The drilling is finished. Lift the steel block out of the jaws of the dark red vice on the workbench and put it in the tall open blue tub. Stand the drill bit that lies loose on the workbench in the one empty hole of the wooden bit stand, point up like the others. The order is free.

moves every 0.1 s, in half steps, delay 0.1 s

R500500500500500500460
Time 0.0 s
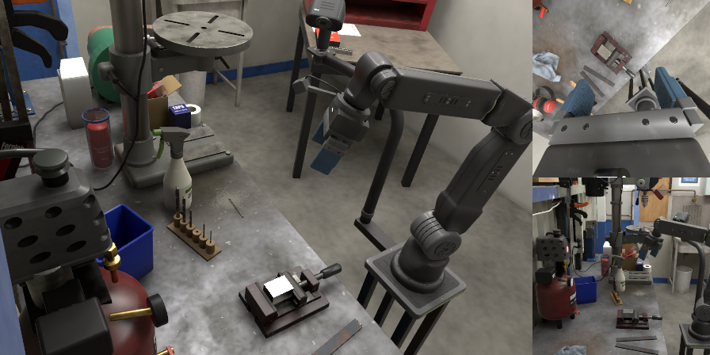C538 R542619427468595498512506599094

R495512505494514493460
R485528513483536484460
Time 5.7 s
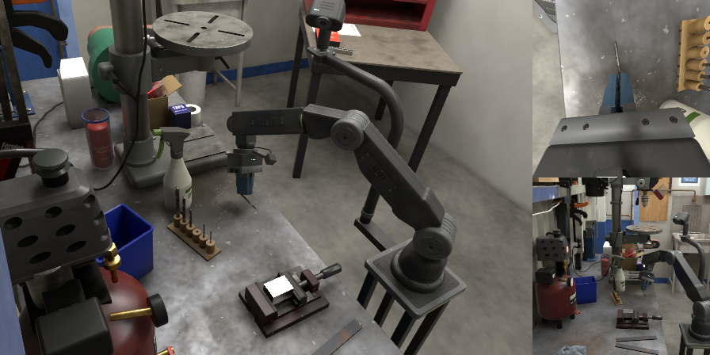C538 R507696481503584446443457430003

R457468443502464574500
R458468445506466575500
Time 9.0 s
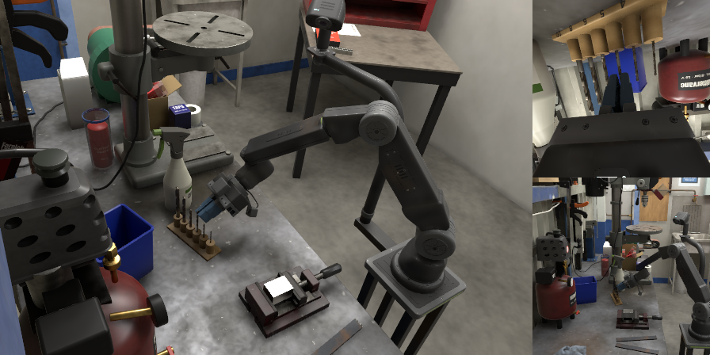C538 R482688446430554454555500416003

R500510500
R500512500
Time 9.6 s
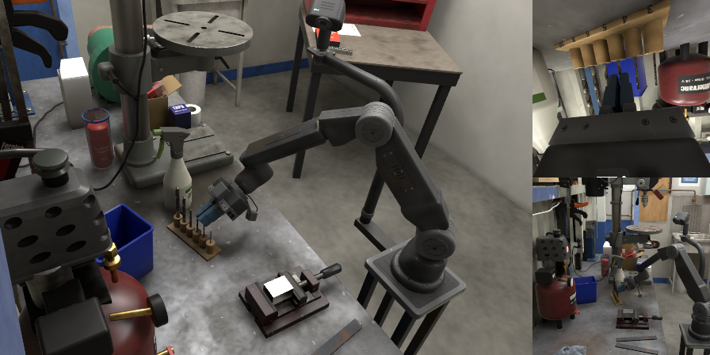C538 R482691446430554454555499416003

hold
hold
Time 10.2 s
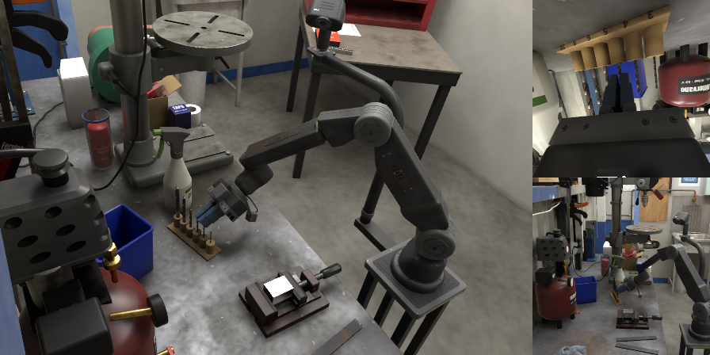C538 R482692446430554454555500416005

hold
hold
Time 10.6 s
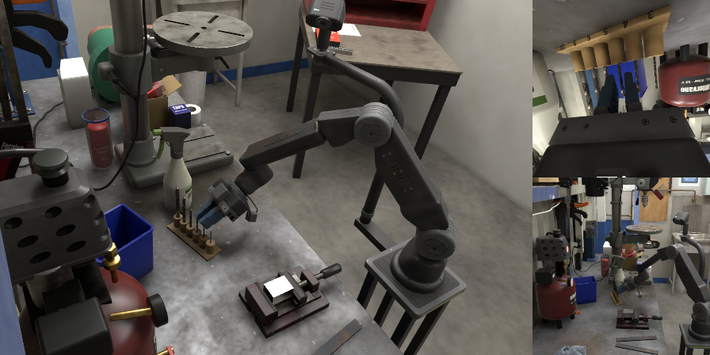C538 R482692446430554454555500416013

R517456502495506495540
R529454494483516484540
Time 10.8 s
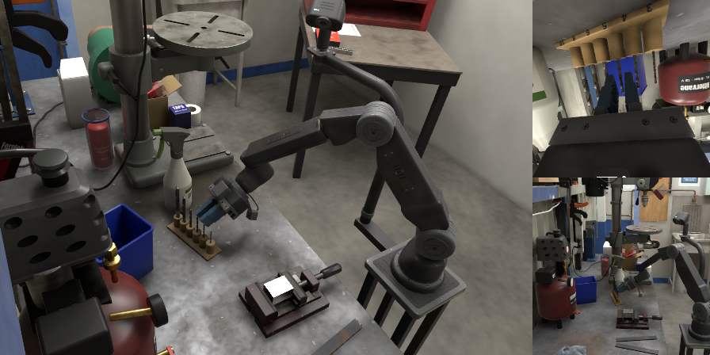C538 R482689447430554454555500416013

R541460483469528471540
R550474472456540460540
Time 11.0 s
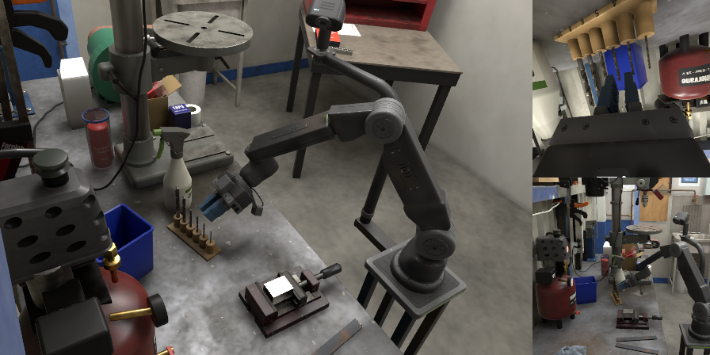C538 R486683446430556455548489413013

R554484462448548454540
R553488458445554453540
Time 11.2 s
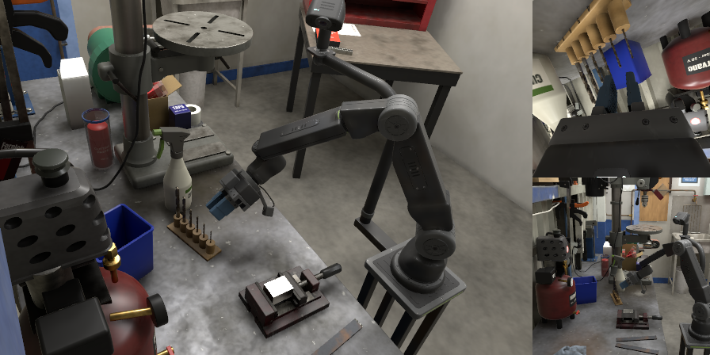C538 R492681443432558456530467410027

R550490457446554455500
R548492456447556457500
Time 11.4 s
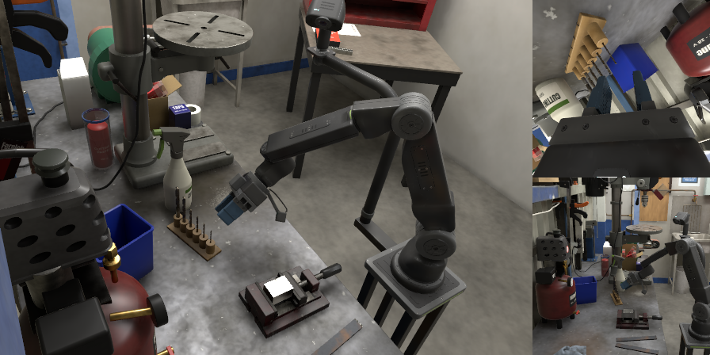C538 R496680439433561457512452413040

R546494456448556456500
R545494454449558458500
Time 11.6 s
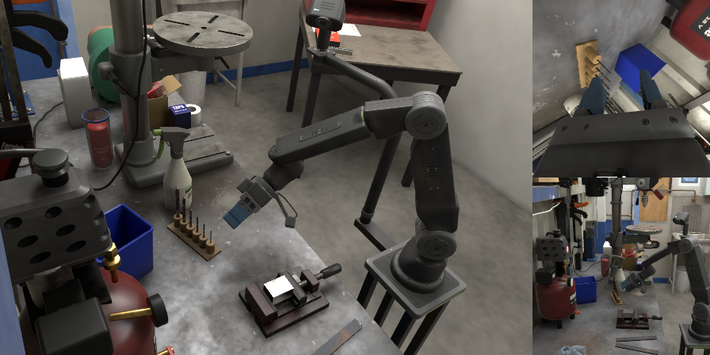C538 R502679433435564459480433428062

R544496455448558461500
R542498455448558462500
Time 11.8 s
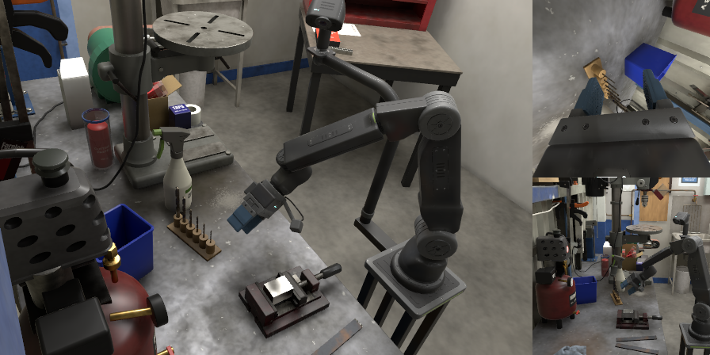C538 R506678430436565460462428442062

R542498455448558462500
R539498454449558464500
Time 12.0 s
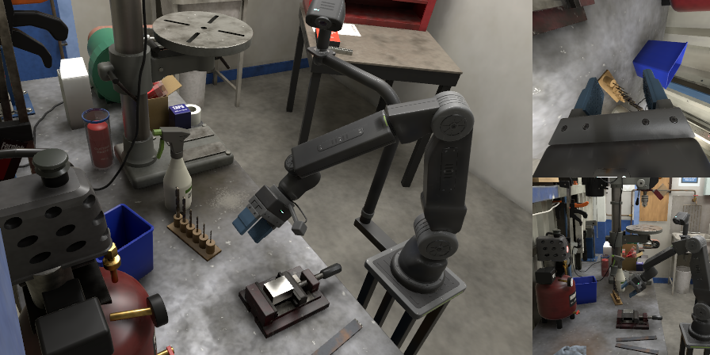C538 R510678425436567462442426466062

R540498456447558465500
R540500456447558467500
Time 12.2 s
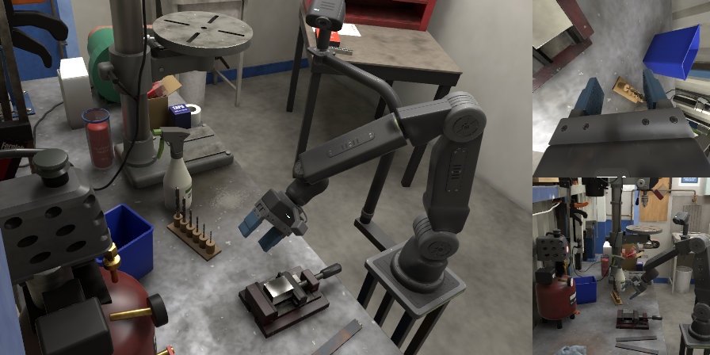C538 R516678419437568463426432500062

R540500458447558467500
R542500457447558467500
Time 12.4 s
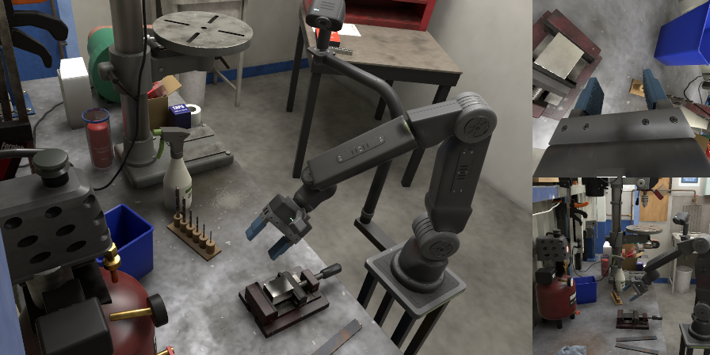C538 R519678416437568463422441522062

R543500459449558466500
R543502459450556468500
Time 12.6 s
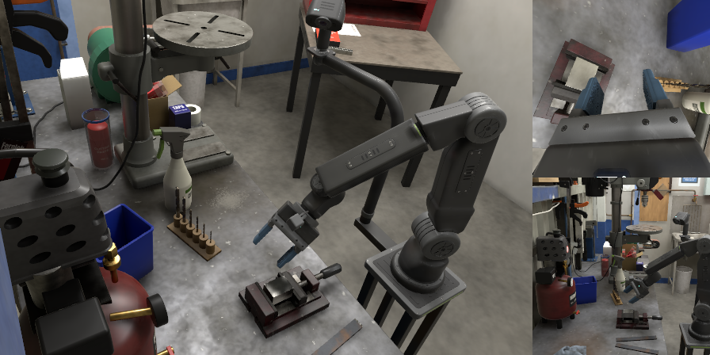C538 R523678411438569463424457548062

R537510463453550472500
R528522467460542474500
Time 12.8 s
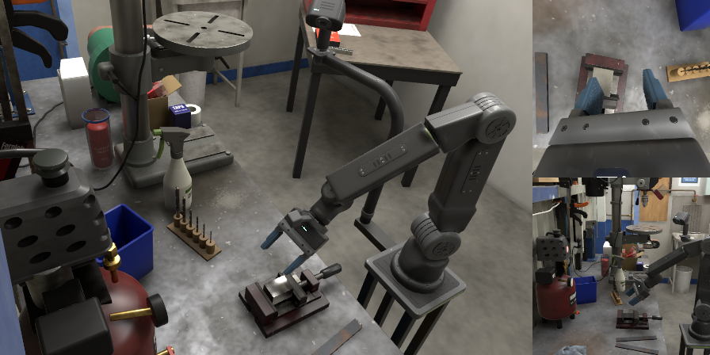C538 R529678406438569463434480573062

R514528475472528481500
R500528484487514491500
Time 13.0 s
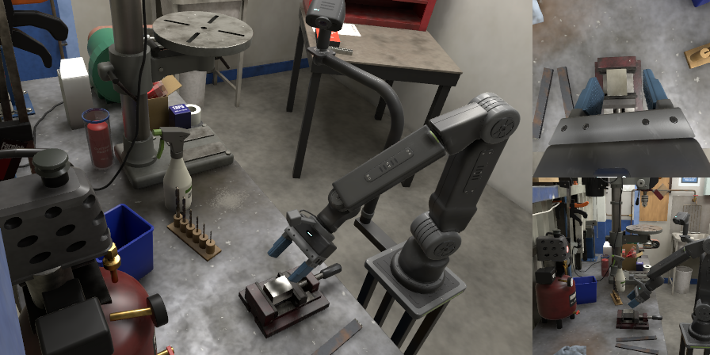C538 R531680404439570463442493581062

R492520492
R493510498
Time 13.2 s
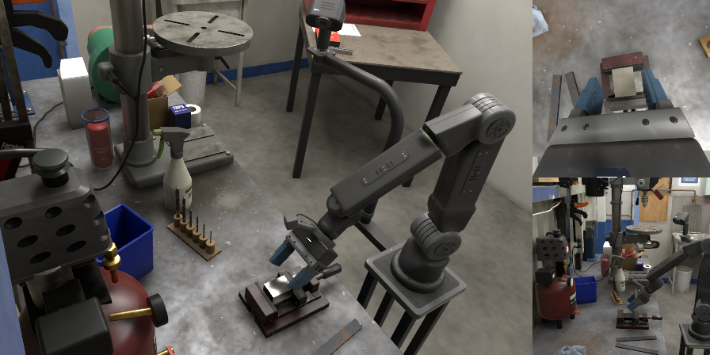C538 R531684401439570462448500585062

hold
hold
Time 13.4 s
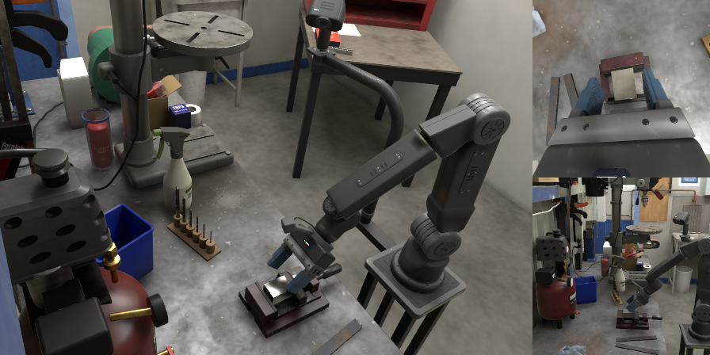C538 R530684401439570462447500585062

R493514498500500500494
R488528493
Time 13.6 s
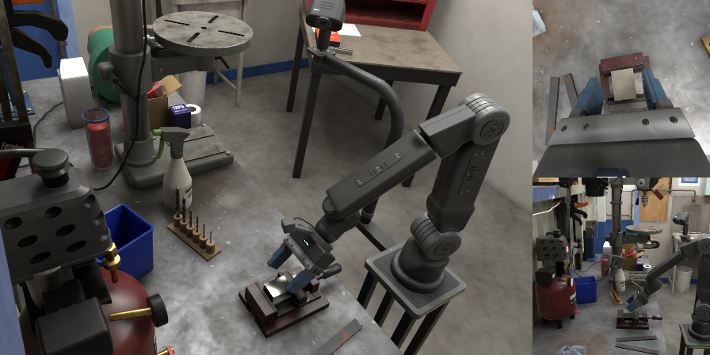C538 R530684401439570462447500585062

R486532494
R488528495
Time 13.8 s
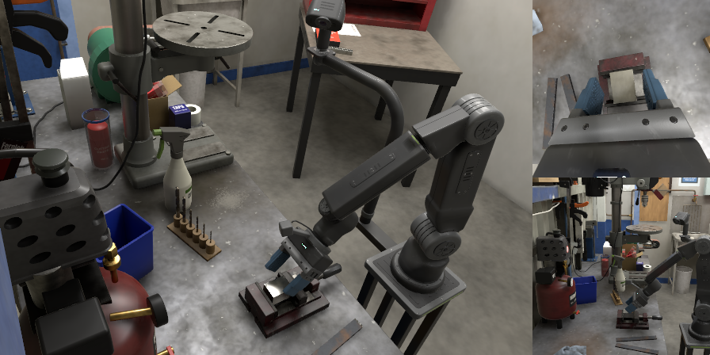C538 R529687401439570463447500585062

R493516498
R498506499
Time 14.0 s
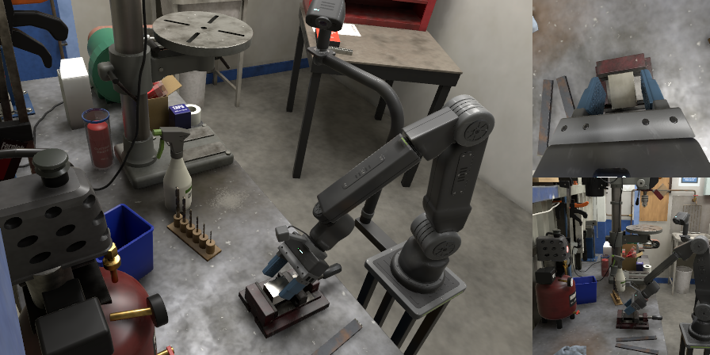C538 R528690400439570462447500585056

hold
R500500500500500500460
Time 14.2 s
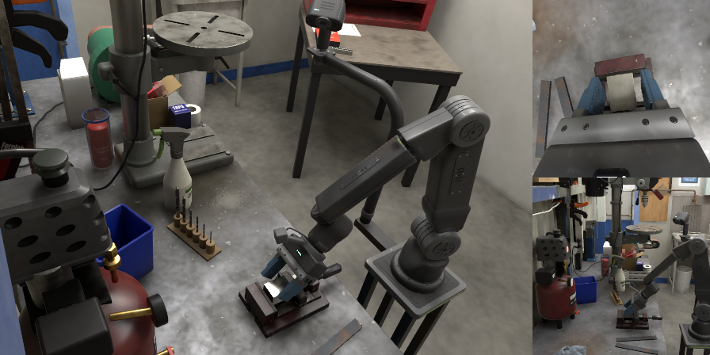C538 R527691400439570462447500585056

R500500500500500500460
R500500500500500500460
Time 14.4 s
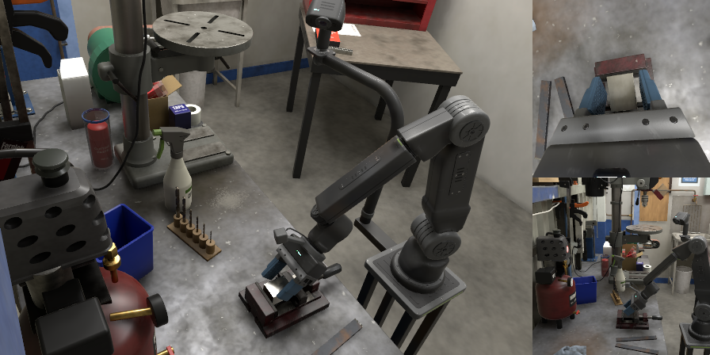C538 R527691400439570462447500585043

R500500500500500500460
hold
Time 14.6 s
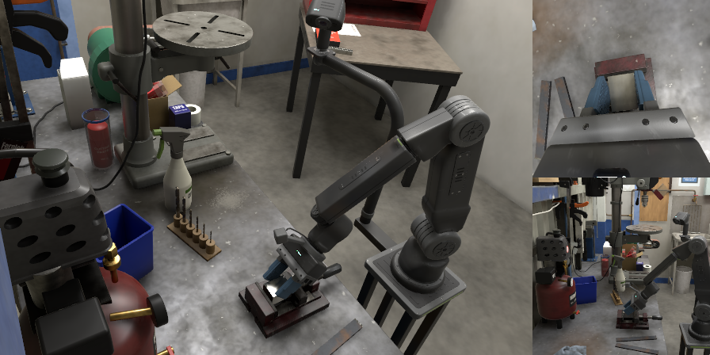C538 R527691400439570462447500585040

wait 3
R502488499
R502474499
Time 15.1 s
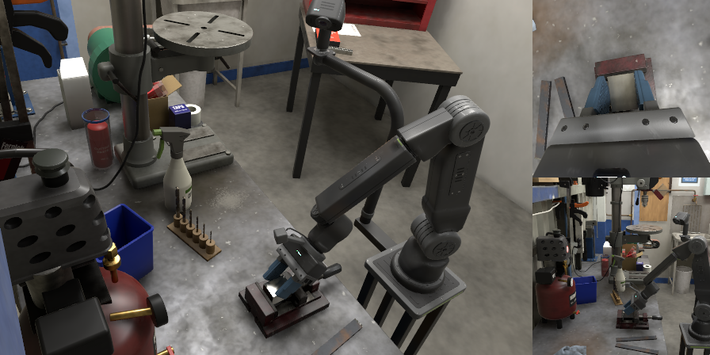C538 R527691400439570462447500585040

R485460500496498501500
R467456501494496502500
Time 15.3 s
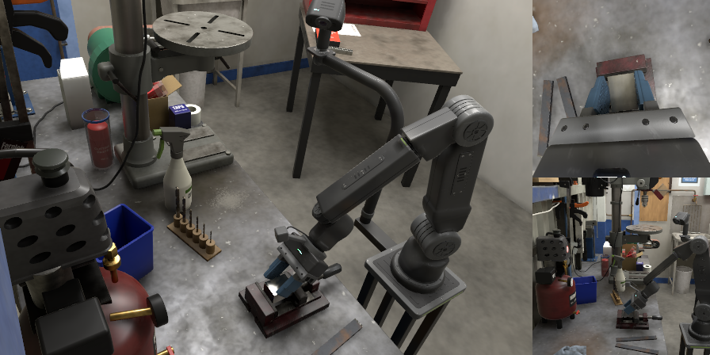C538 R528689400439570462447500585040

R438458502492494500500
R414462505490490501500
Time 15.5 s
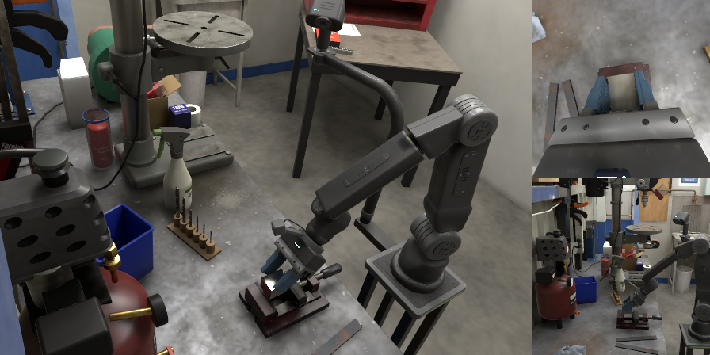C538 R523683400440569459445502584040

R401462511489488499500
R400460513491486498500
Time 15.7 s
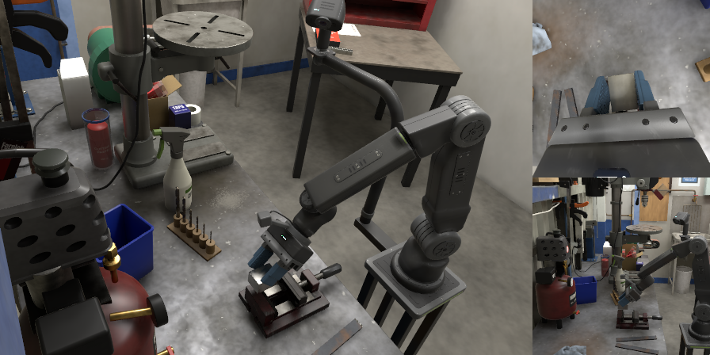C538 R516681400441568455443505582040

R400456515493486498500
R398454516495486497500
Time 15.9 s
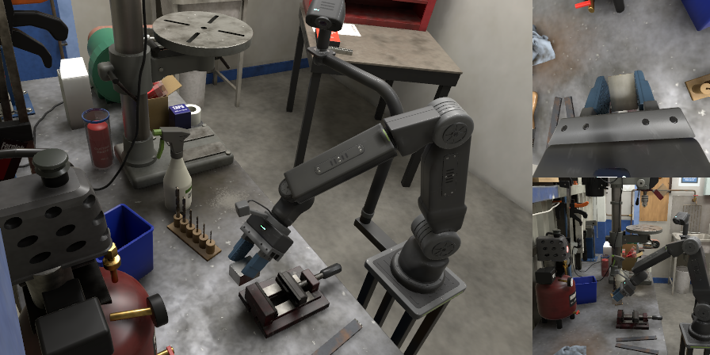C538 R505677401445567450439508579040

R399452518498488499500
R402454521499488498500
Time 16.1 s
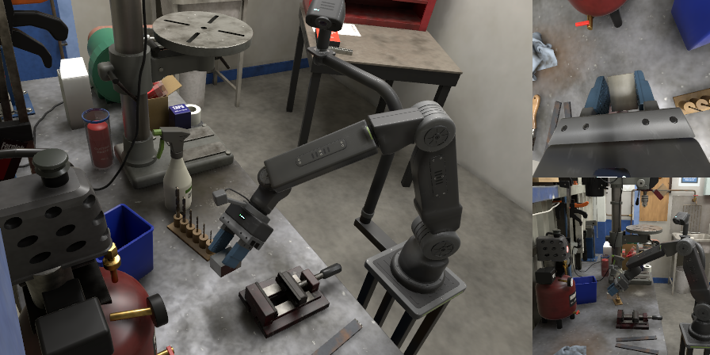C538 R495672403448567446435511575040

R402454521503490497500
R399456524506494498500
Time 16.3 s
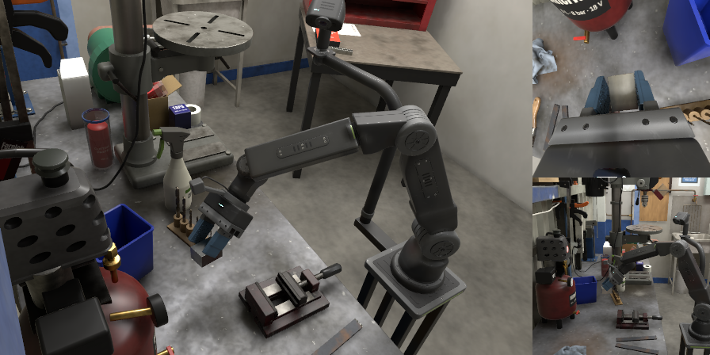C538 R484668405452567444432511572040

R398458522508498500500
R399464524511502501500
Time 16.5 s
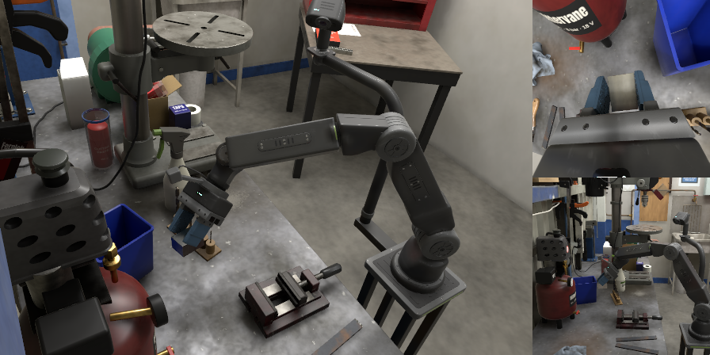C538 R471663408455570444430511570040

R405472524509506502500
R411482524507510504500
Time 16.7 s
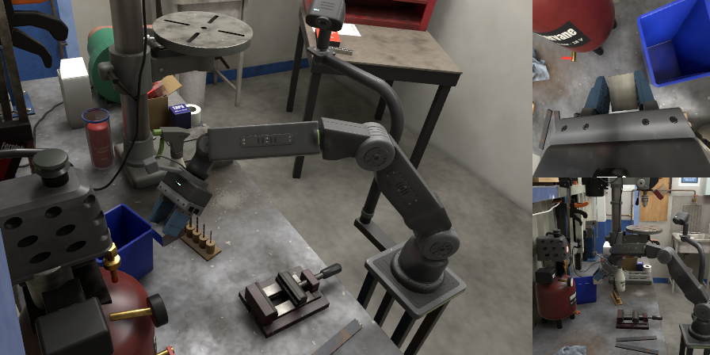C538 R464661410455572447430509571040

R418494525508512506500
R424504525507516509500
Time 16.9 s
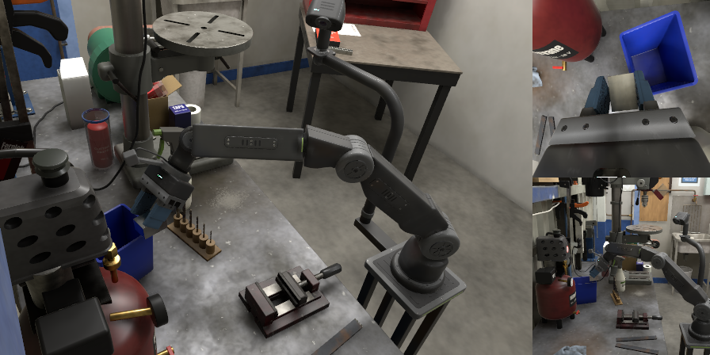C538 R454660413453573450432506573040

R438510523505516509500
R455510519502514508500
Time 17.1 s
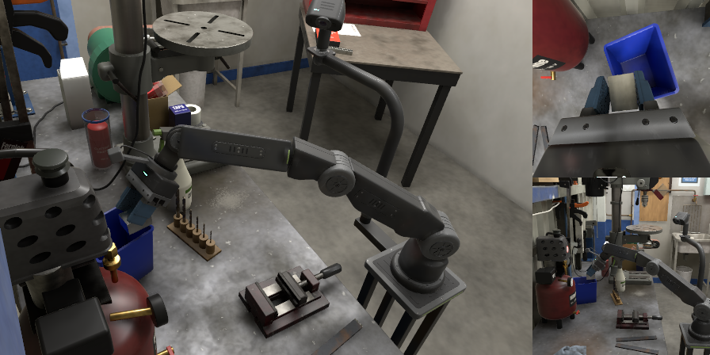C538 R446661415449574455436503577040

R474506511
hold
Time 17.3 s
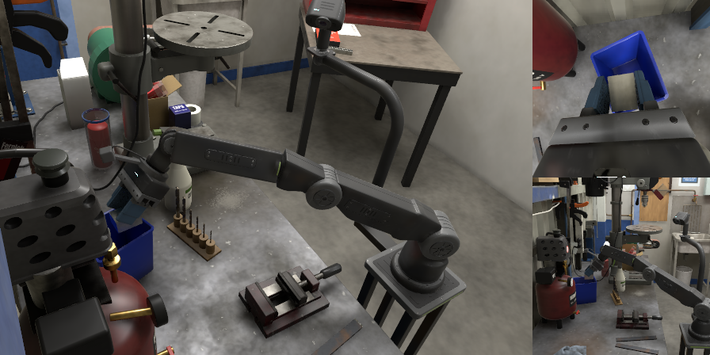C538 R441663417445573459440501580040

hold
R500492500499500502500
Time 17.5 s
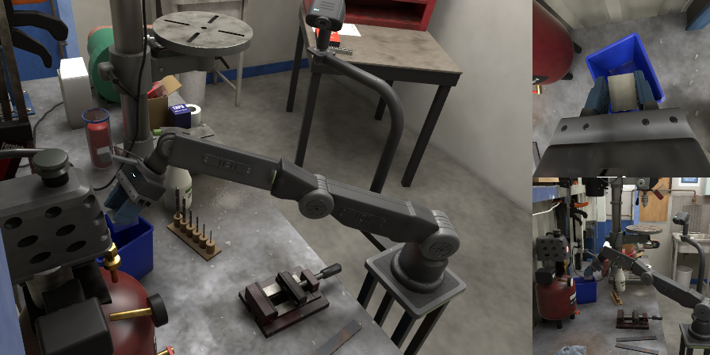C538 R440663418445573459441500581040

hold
hold
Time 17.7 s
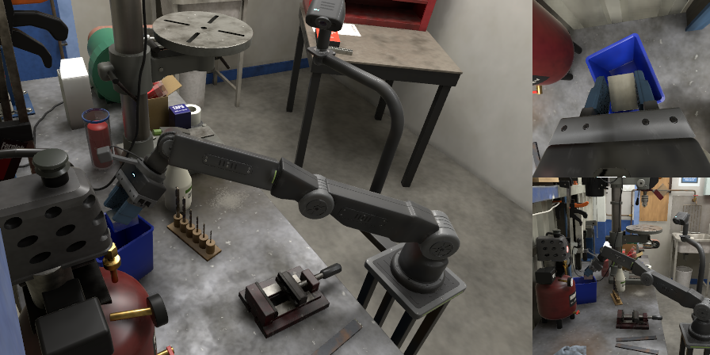C538 R440663418444572459441500581040

hold
R498512501
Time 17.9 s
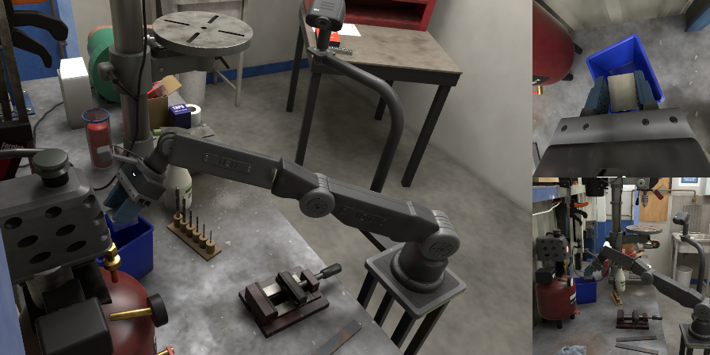C538 R440663418444572459441500581040

R494528500
R491540498
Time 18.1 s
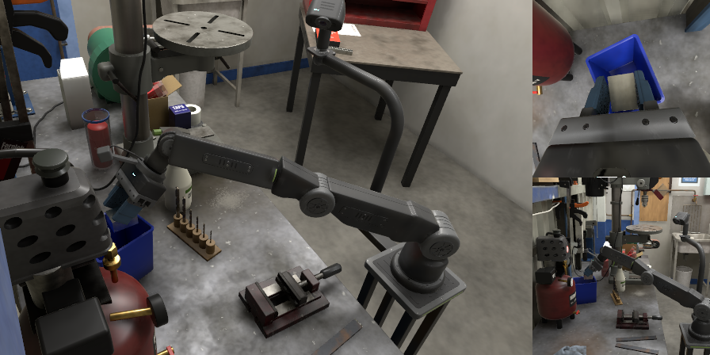C538 R440664418444572459441500581040

R491542498
R491542498500498500500
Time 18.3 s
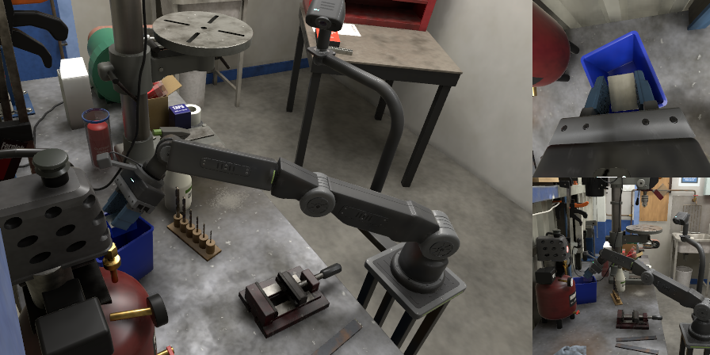C538 R439668418444572459441500581040

R489542499
R492536500
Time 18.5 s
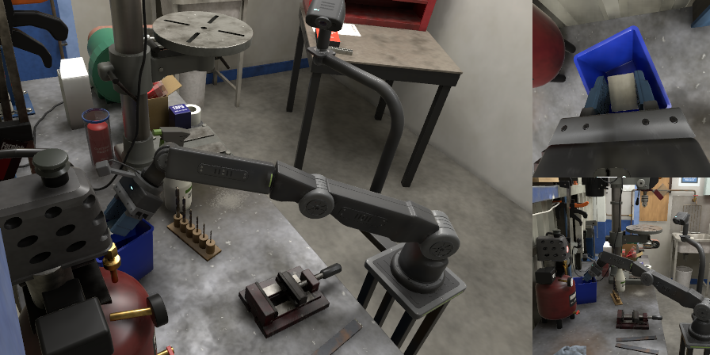C538 R438673418444572459441500580040

R494528500500500500510
R496514499
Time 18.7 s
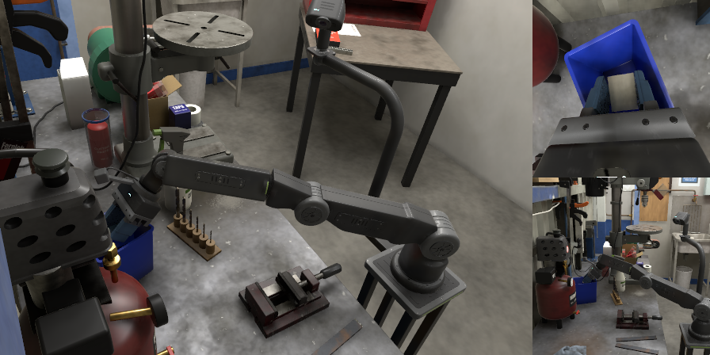C538 R437678418444572458440500580040

R500506500
hold
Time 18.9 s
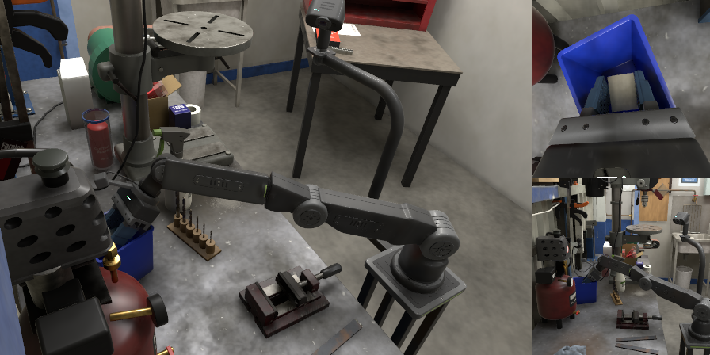C538 R436680418444572458440500580040

hold
hold
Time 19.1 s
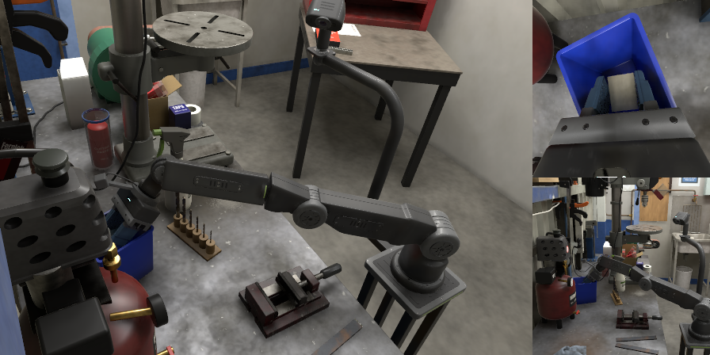C538 R436680417444572458440500580040

hold
hold
